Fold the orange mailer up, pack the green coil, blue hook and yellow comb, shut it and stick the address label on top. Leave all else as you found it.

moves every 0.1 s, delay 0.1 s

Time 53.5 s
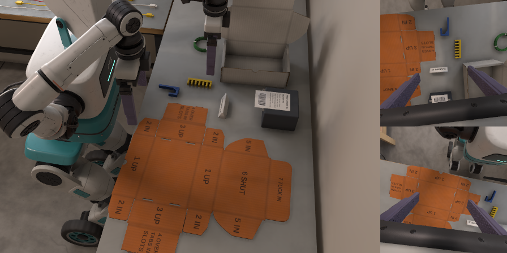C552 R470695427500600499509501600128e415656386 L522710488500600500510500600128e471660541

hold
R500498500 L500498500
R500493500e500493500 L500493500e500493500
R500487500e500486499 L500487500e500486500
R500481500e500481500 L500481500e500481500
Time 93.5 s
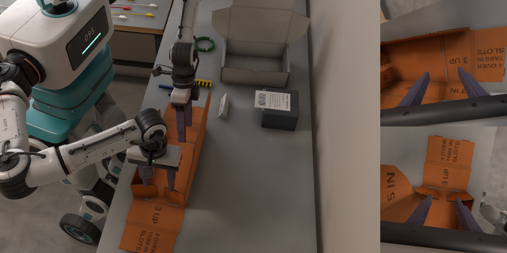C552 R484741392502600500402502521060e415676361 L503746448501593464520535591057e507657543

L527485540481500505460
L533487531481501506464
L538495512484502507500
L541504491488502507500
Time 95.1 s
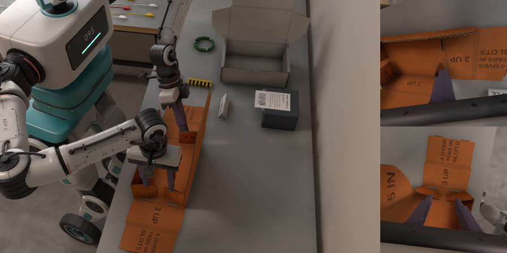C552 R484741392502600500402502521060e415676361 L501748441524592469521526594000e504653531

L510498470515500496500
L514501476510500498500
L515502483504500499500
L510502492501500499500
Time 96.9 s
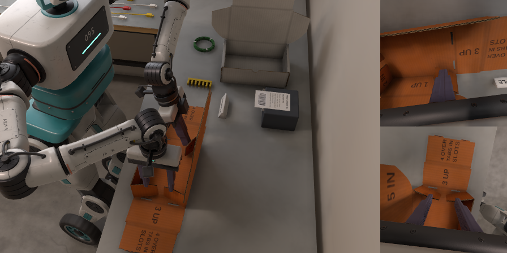C552 R484741392502600500402502521060e415676361 L502748437526595481522513597000e500653519

L504496532500501509500
L492488533506501508500
L475481533510501506500e495483514
L462482529509500504500e491478507
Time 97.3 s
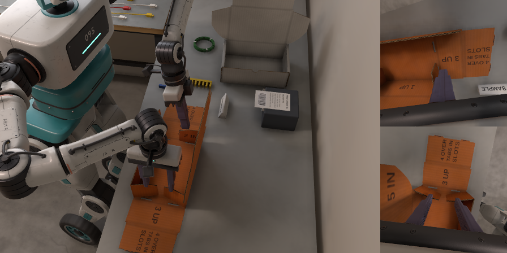C552 R484741392502600500402502521060e415676361 L501745450516597482521515597000e503652531

L456487524506500502500e490481503
L454496520e491485499
L457506516501500500500e492489494
L473525506500500500500e497501484
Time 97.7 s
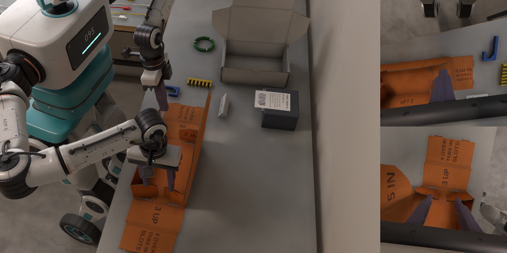C552 R484741392502600500402502521060e415676361 L480739463513599489521508597000e498643532

L492541497498500500500e503513479
L513535493496500500500
L529518491494500500500
L534505486491500504500
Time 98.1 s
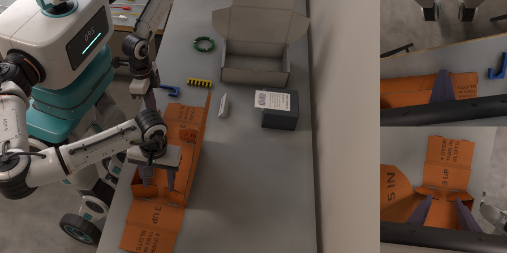C552 R484741392502600500402502521059e415676361 L479752462514598485521512597000e501648530

L530498481490501509500
L524494471493502512500
L517491462498503513500
L507490461504504513500
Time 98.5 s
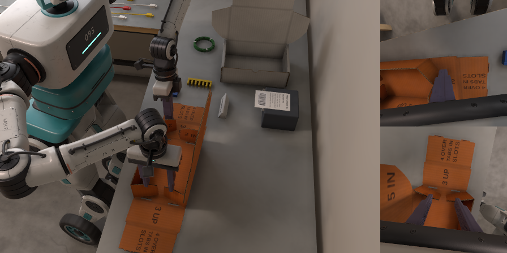C552 R484741392502600500402502521060e415676361 L490752454502597474520525595000e506656538

L496491466509504513500
L485493470512503511500
L479496475512502509500e486508452
L477500482510501506500e485503462
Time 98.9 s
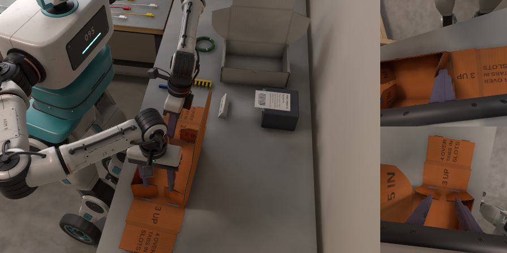C552 R484741392502600500402502521060e415676361 L487747438480597489521515596000e503665516

L480503489508500503500e488504473
L489503495e494503486
L501503499e500501499
L515502504497500498500e505497511
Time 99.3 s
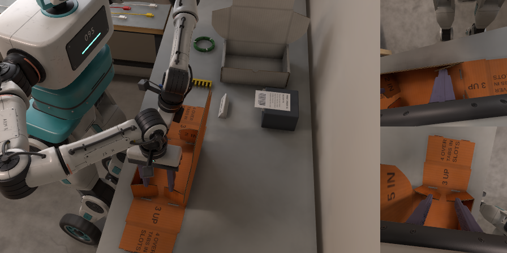C552 R484741392502600500402502521060e415676361 L479747434475597499521507597000e500666509

L525502510495499496500
L526502517493499493500
L521501523492499491500
L513499528495499491500
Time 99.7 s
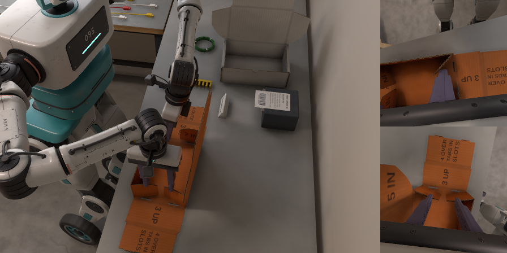C552 R484741392502600500402502521059e415676361 L489748440484598490521514597000e505662522

L508499531500499492500
L512501539505499493500e499482524
L520504548509499494500e499485525
L523505551509501496500e501492529
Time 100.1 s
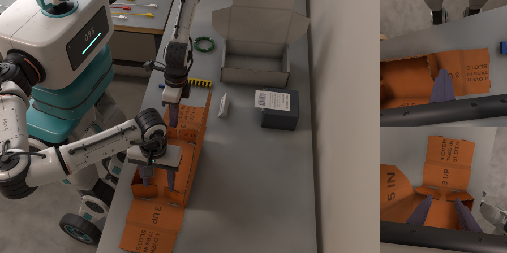C552 R484741392502600500402502521059e415676361 L493748454495599489521512597000e505656532

L522507551508504497500e502498532
R500514498 L521510550505508498500e502502538
R500517499 L520515546502510500500e501507540
R500520499 L514522530501508500500
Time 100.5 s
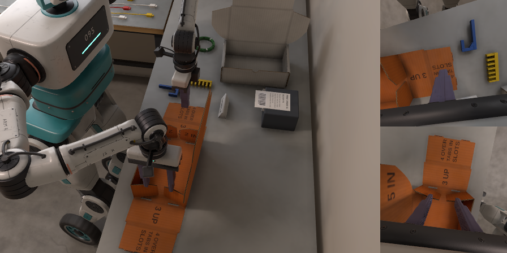C552 R484741392502600500402502521059e415676361 L503751480500600499530501595000e506656552

R499522499 L507525513
L503517502501501500500
hold
hold
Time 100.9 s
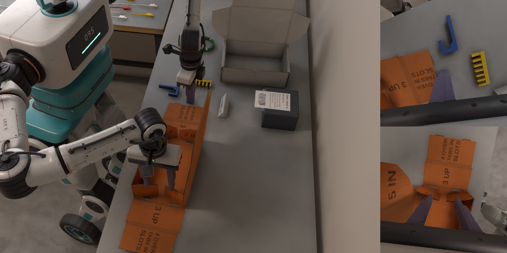C552 R485741392503600499402503521058e415676361 L506759486500600499535501594000e507659554

L500503490
L499503483
L499502484
L501500490499500499500
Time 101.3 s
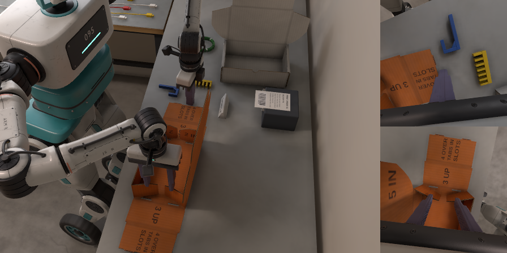C552 R485741393503600499402503521058e415676361 L505758484500600501535499594000e507659550

L501498491496500493500
L501495491493500486500
R498521497 L501493491491501483500
L501493491491500482500
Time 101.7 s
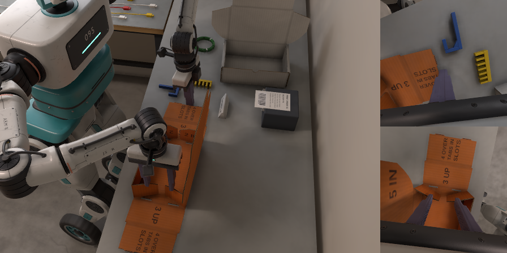C552 R485741393503600499402503521058e415677361 L505757484515599496534498594000e505654551

L500495491490497483500e496489495
L499497491487493486500e499496496
L497497491485487494500
L495497493484484503500
